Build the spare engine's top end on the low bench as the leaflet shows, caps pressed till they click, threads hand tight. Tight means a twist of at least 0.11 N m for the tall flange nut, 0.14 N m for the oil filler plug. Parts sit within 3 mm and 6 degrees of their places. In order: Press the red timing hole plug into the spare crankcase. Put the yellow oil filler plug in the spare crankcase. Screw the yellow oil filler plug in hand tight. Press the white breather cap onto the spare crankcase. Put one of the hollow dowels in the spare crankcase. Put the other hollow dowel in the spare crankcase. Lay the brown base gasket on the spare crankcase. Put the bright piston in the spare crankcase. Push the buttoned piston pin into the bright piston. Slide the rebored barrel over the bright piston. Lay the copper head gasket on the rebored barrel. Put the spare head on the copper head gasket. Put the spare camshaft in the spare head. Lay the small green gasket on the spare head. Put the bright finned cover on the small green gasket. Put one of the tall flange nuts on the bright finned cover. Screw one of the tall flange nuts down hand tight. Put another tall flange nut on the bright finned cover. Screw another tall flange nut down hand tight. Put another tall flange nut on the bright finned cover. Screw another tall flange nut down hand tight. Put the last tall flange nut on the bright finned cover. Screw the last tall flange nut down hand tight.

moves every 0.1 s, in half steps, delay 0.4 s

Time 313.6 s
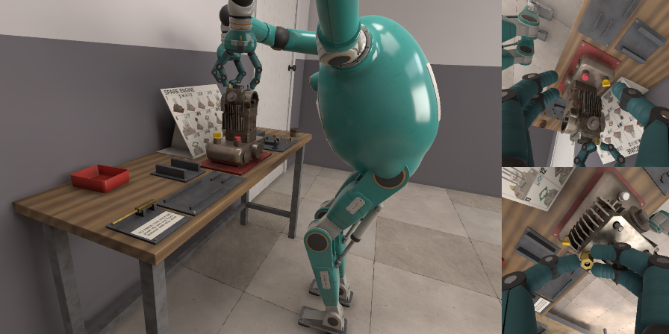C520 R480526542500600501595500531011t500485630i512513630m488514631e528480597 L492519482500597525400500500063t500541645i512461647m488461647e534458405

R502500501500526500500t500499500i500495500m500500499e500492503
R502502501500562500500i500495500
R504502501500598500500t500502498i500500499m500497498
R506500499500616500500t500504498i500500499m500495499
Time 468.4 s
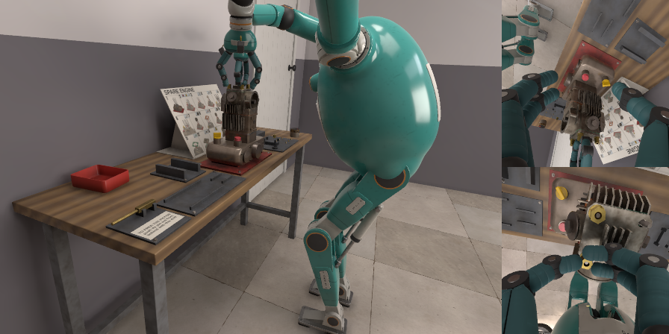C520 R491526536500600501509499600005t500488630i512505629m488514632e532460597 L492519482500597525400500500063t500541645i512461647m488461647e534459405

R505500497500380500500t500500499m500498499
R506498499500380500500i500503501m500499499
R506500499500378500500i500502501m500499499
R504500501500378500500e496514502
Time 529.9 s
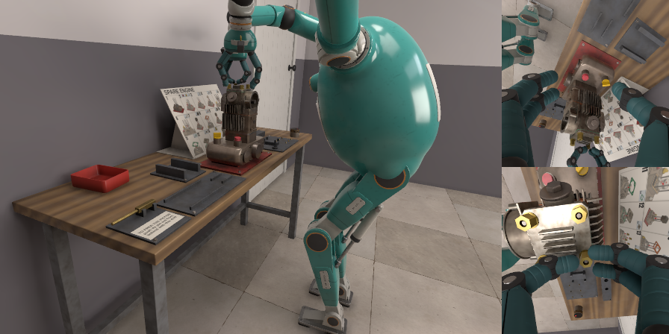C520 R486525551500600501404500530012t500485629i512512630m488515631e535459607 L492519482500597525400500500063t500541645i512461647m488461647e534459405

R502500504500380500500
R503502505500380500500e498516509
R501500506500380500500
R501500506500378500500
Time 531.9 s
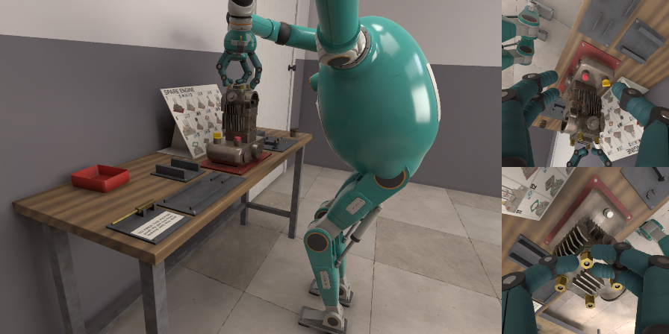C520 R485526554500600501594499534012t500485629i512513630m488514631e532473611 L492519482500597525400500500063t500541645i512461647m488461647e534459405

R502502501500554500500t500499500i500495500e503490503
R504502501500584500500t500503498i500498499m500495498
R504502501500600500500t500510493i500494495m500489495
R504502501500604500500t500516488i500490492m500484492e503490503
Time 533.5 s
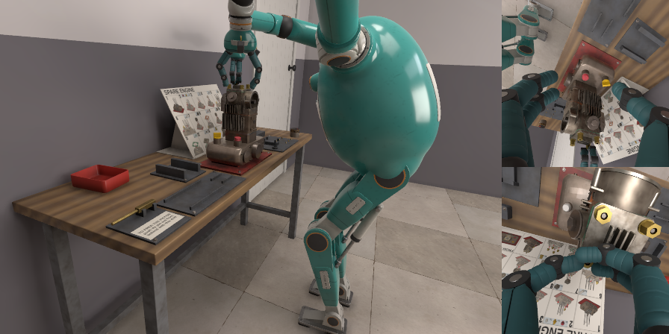C520 R487525553500600501471501404000t500490630i512498626m488514632e534465610 L492519482500597525400500500063t500541645i512461647m488461647e534459405

R495502496500558500500
R495502496500558500500
R497502497500560500500e502488494
R497502497500560500500
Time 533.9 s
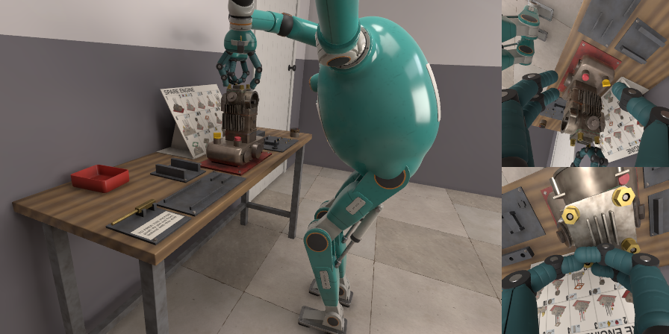C520 R487526552500600501431501428000t500490630i512498626m488514632e534464609 L492519482500597525400500500063t500541645i512461647m488461647e534459405

R496502499500558500500
R496502499500558500500
R496502499500560500500
R494502501500560500500e502488494
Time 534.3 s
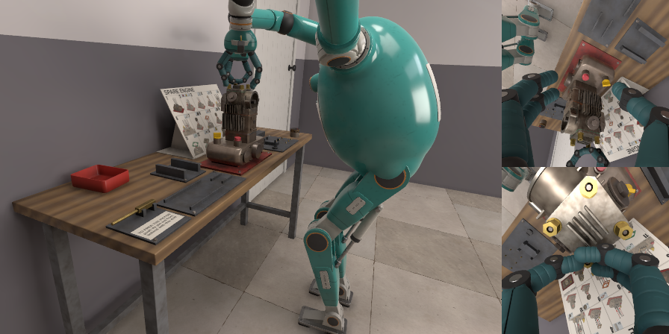C520 R487526552501600501405501469000t500490630i512498626m488513633e535461608 L492519482500597525400500500063t500541645i512461647m488461647e534458405

R494502501500560500500
R494502501500558500500
R494502501500558500500t500518487i500494496m500477486
R500500500500498500500
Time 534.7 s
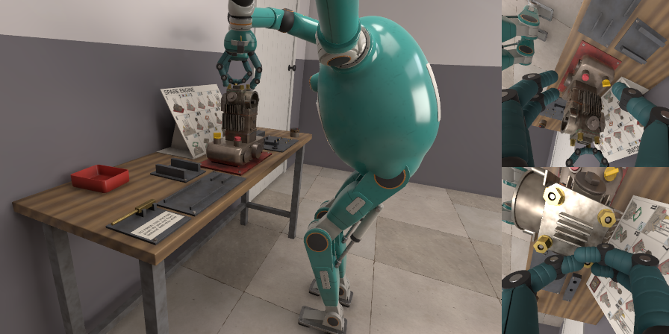C520 R486526551501600501401501512000t500490630i512498626m488513632e535460607 L492519482500597525400500500063t500541645i512461647m488461647e534459405

R500500500
hold
hold
hold
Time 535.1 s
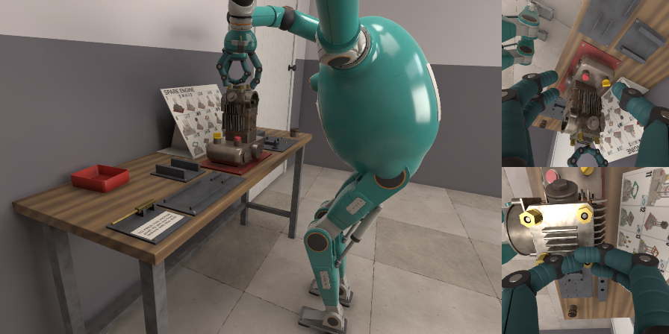C520 R486526551501600501413500549000t500490630i512497626m488513633e535459606 L492519482500597525400500500063t500541645i512461647m488461647e534459405

R497504500500512500500
R496504502500524500500
R496504502500530500500e501492496
R496504502500532500500
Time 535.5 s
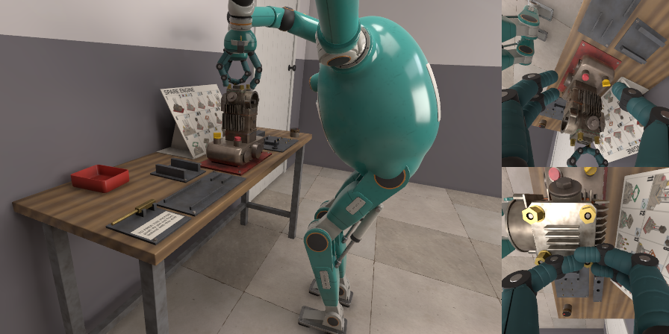C520 R486525551501600501407500538000t500490630i512497626m488513633e535459606 L492519482500597525400500500063t500541645i512461647m488461647e534459405

R496504502500534500500
R496504502500532500500
R496504502500520500500
Rt500519486m500476484
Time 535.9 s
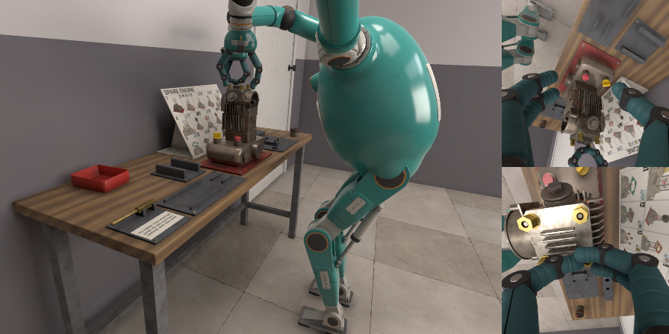C520 R486525551501600501415500553000t500490630i512497626m488513633e535458606 L492519482500597525400500500063t500541645i512461647m488461647e534459405

hold
hold
hold
hold
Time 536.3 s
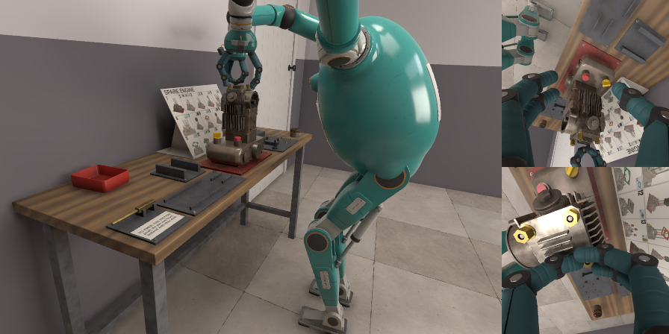C520 R486525551501600501425500566000t500490631i512497626m488514633e535457606 L492519482500597525400500500063t500541645i512461647m488461647e534459405

hold
hold
hold
R496504502500504500500
R496504502500508500500
R496504502500508500500
R497504503500508500500
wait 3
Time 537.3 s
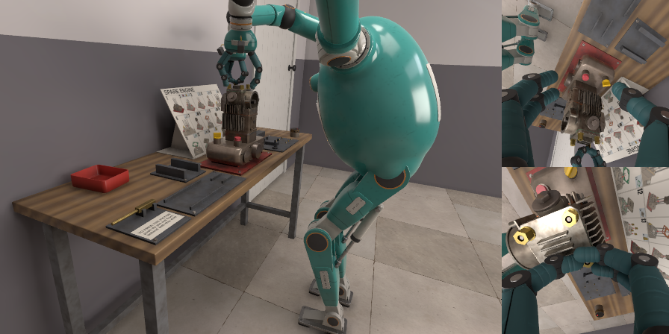C520 R485525551500600501427500568000t500490631i512497626m488514633e535457605 L492519482500597525400500500063t500541645i512461647m488461647e534459405

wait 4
R500500500500500500500
hold
hold
hold
R499502502t500517488i500495496m500480488
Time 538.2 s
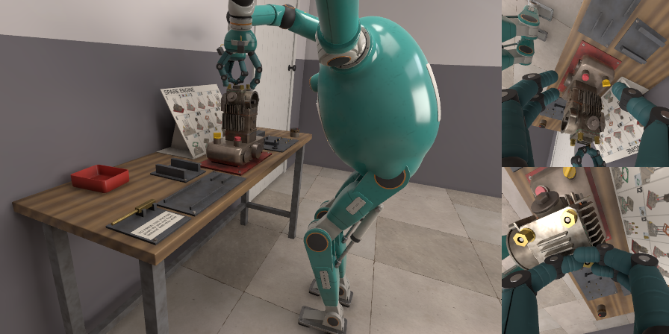C520 R485525551500600501428500569000t500490631i512497626m488514633e535457606 L492519481500597525400500500063t500541645i512461647m488461647e534459405

R497504503t500508495i500498498m500489494
R497502503t500499500i500501500m500500501
R497500503t500498500i500502500m500502500
R499494502t500497500i500503500m500504500
R498488499500496500500t500496500i500504500m500505500
R496484489500464500500t500496499i500512502m500503499
R495488481500428500500t500498499i500512503m500498498
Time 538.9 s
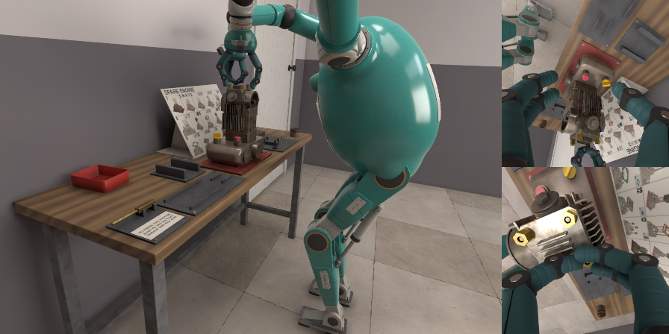C520 R485525552500600501428500569000t500489631i512498627m488513633e535457606 L492519481500597525400500500063t500541645i512461647m488461647e534459405

R493494477500404500500i500510503m500497498e489512481
R491498472500394500500t500501499i500506502m500497498e486518476
R491500472500390500500m500498499e486520476
R491504472500388500500i500502501e486522476
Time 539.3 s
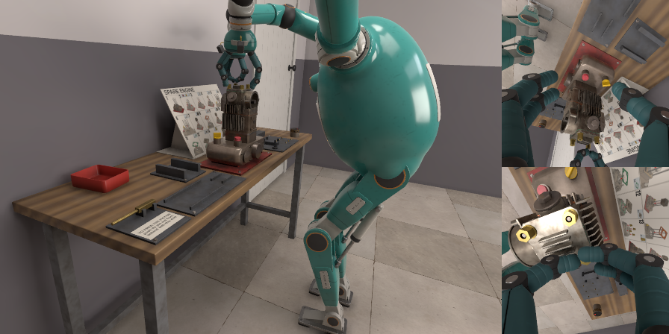C520 R485523550500600501417500555009t500485631i512505628m488518633e534458604 L492519482500597525400500500063t500541645i512461647m488461647e534459405

R491500472500388500500e489518476
R493500474500396500500e490516477
R495500483500434500500e495506483
Re498502493
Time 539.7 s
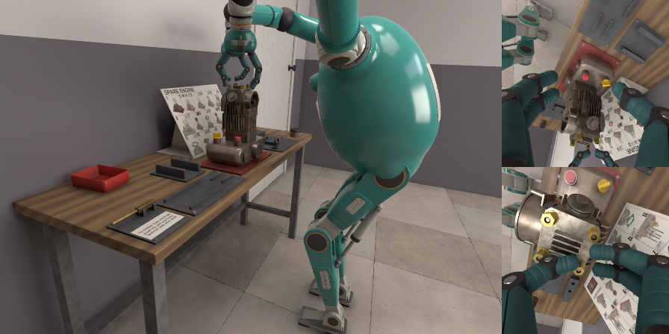C520 R483522545501600501402501480011t500485630i512513630m488514631e532462599 L492519482500597525400500500063t500541645i512461647m488461647e534459405

hold
hold
R500504503500498500500
R502510501500494500500
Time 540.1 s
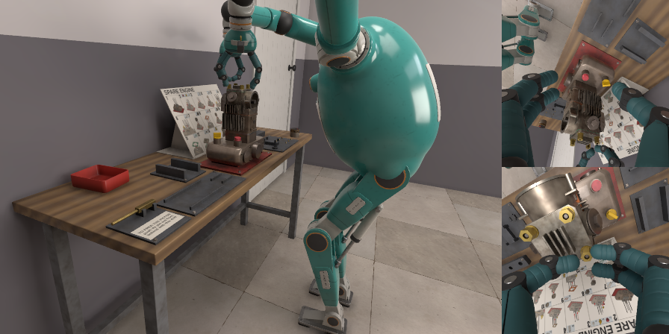C520 R482522540500600501429501429011t500485629i512513630m488514631e531464596 L492519482500597525400500500063t500541645i512461647m488461647e534459405

R502514501500494500500
R500514500500494500500
R500510500
hold
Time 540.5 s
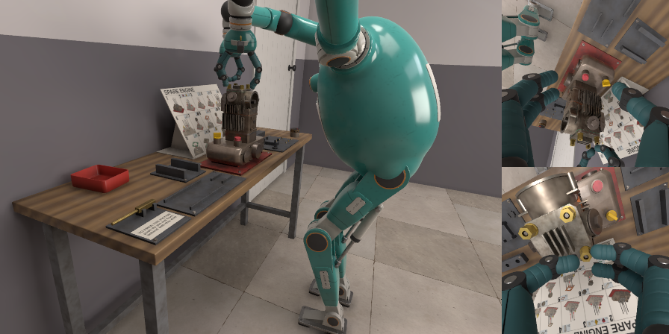C520 R482523541501600501431501427011t500485629i512513630m488514631e530465596 L492519482500597525400500500063t500541645i512461647m488461647e534459405

R500502500
hold
hold
hold
